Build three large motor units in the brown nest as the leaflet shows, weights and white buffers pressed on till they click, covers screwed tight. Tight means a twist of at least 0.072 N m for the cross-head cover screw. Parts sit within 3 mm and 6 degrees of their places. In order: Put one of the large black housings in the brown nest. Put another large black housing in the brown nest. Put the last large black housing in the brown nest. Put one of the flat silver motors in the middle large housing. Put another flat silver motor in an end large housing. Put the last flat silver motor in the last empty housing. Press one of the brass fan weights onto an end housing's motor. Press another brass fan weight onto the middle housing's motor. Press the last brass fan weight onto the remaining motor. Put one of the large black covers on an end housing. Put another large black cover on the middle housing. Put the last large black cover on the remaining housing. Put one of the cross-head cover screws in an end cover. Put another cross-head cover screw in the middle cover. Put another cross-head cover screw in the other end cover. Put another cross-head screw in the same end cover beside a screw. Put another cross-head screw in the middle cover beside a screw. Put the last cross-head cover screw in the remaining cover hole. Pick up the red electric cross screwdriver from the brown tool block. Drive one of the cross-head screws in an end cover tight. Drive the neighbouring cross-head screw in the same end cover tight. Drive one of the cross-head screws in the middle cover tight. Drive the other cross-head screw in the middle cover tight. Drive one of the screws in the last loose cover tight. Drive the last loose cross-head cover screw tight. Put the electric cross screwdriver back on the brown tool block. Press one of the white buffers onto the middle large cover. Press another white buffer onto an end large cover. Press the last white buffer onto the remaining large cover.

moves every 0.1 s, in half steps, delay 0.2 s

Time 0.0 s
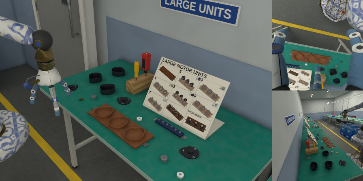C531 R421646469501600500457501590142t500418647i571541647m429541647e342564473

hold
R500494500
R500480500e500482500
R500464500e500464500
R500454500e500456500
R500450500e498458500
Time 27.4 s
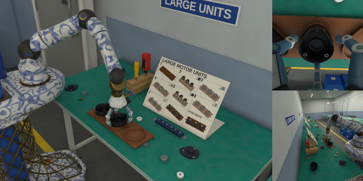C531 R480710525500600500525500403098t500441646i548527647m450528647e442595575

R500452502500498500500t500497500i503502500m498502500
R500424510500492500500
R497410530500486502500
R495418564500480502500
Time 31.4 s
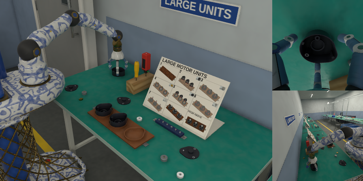C531 R473713671500600500588500452105t500439646i553530647m447530647e409612638

Rt500509500i493496500m507496500
Rt500512500i490494500m510494500
Ri490494500m510494500
Rt500505500i496498500m504498500
Rt500504500i496498500m504498500
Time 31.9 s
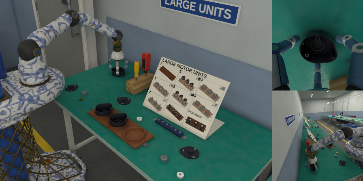C531 R473712671500600500588500452091t500447647i547527647m453527647e409612638

Rt500499500i491495499m509495499
Rt500513498i474485493m526485493
Rt500528493i460477483m540477483
Rt500532492i459478482m542477482
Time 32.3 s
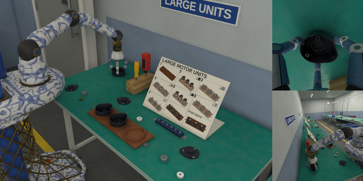C531 R473712671500600500588500452081t500451647i542524647m458524647e409612638

Rt500529493i463481485m538479485
Rt500524495i466483488m534481488
Rt500521496i469485490m531483490
Rt500518497i472486492m528484492
Rt500517498i474487493m526485493
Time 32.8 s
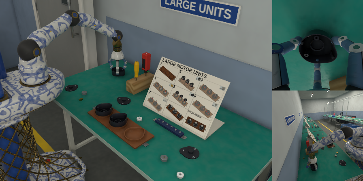C531 R473713671500600500588500452078t500451646i540521646m459522646e409612638

R500496500i475488493m525485493
R500480496500496500500i475488494
R501462486500492500500t500519497i474487493m527485493
R502456452500482500500t500520496i473486492m528484492
R504458414500470500500
R505462388500464500500
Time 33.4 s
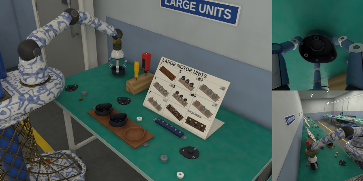C531 R473708670500600500589500455078t500450647i540521646m459522646e408608638

R504464378500460500500m527484492
R506464376500460500500t500519497
R506464374498460502500
R506466374498460502500i474487493m526484492
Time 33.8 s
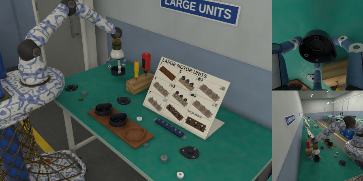C531 R474700649501600501598500479078t500450646i540521646m459522646e409592629

R506466374498460500500e511450438
R506466374498462500500
R506468376498462502500
R506480380498460502500
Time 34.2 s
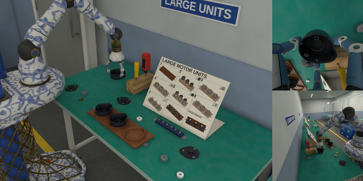C531 R475693622501600501600499509078t500450646i540521646m459522646e412578614

R505494392498460500500
R503512428500468500500
R504524466500478500500
R501522488498488502500
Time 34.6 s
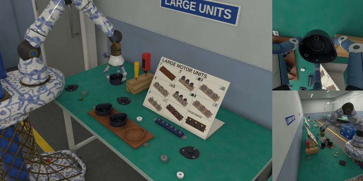C531 R476689596500600500593499537078t500450646i540521646m459522646e415571600

hold
hold
Ri475486493m526483493
hold
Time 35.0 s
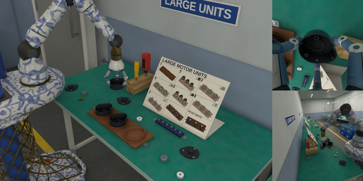C531 R476692592500600500588500547078t500450646i540521646m459522646e418573598

B499497500
B496491500
B493484500
B491478500
B488473500
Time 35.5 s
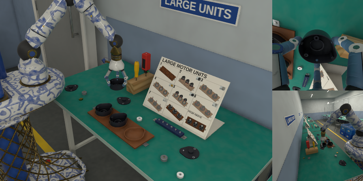C531 R476692591500600500588500547078t500450646i540521646m459522646e419573596

B486468500
B484464501
B483460501
B481457500
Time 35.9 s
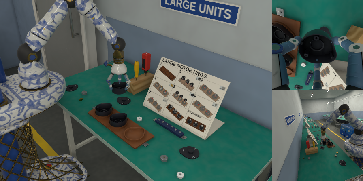C531 R481692578500600500588500547078t500450646i540521646m459522646e423573584

B480455500
Ri475485493m526482492 B480454500
B481455500
B481456500
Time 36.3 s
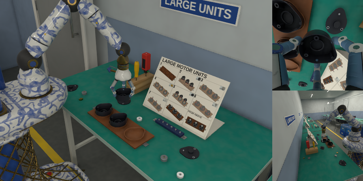C531 R487692560500600500588500547078t500450646i540521646m459522646e429573566

B482458501
B483460501
Rt500521497i475484493m528483492 B485464500
B487469500
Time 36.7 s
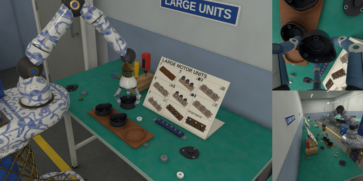C531 R494692540500600500588500547078t500450646i539521646m458521646e436573546

B489475500
B491481500
B494486500
B497493500
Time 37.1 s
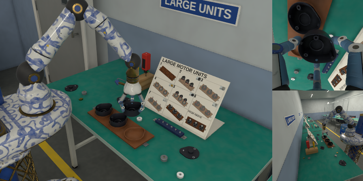C531 R499692526500600500588500547078t500449647i540520646m459521646e441573532

hold
hold
hold
hold
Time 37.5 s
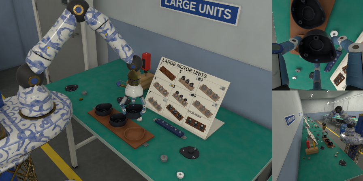C531 R500692523500600500588500547078t500449647i540520646m459521646e443573528

hold
R500500498t500522496m526482491
R501506488500496500500
R501514474500492500500
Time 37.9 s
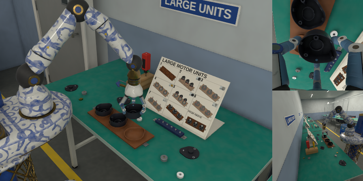C531 R500692523500600500588500547078t500449647i540520646m459521646e443573528

R500524454500486500500
R501532438500480500500
R503536434500476500500
R503534436500478500500
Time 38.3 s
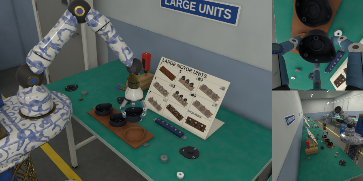C531 R500695519500600500586500551078t500449646i540520646m459520646e445574525

R502530452500484500500
R501522472500488498500
R499512488
R498502496500498500500i476484492
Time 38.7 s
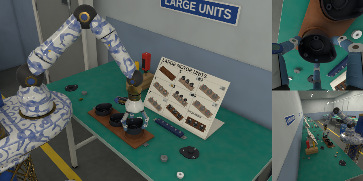C531 R501703504499600500576501565078t500449646i540520646m459520646e452577517

hold
hold
R500500500
R502504502500502500500
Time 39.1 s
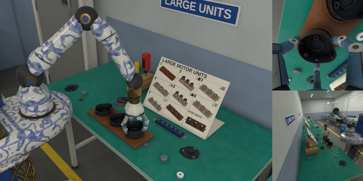C531 R501705503500600500574500567078t500449646i540520646m459520646e453577516

R504508504
R504508504500502500500
R502510504
R502510502
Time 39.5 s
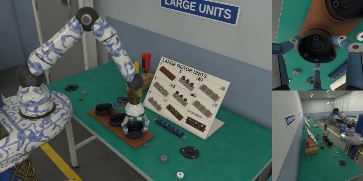C531 R501706503499600500575500567078t500449646i540520646m459520646e453578516

R502510500t500523495i475484492m527482491
R500510500
R500510500
R500512500
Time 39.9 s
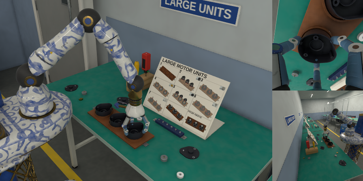C531 R502708503499600500575501566078t500449646i540520646m459520646e455580516

R500512500t500522497i476485493m526482492
R498510500
R500500500
hold
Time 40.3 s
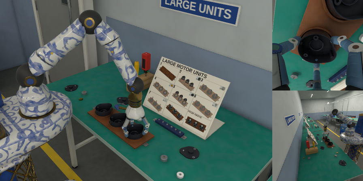C531 R502710503500600500575500566078t500449646i540520646m459520646e456581516

R500500500i477485493m525482492
hold
hold
hold
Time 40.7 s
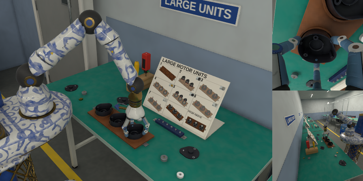C531 R502710503500600500575501566078t500449646i540519646m459520646e456581516

Rt499521497i478486494m524483493
Rt500510499i489493498m512492498
Rt500499500i500500501m500500501
Ri501500500m499500500
Rt500499500i501501500m499500500
Rt500499500i501501499m499501499
Rt500497500i502501500m498501500
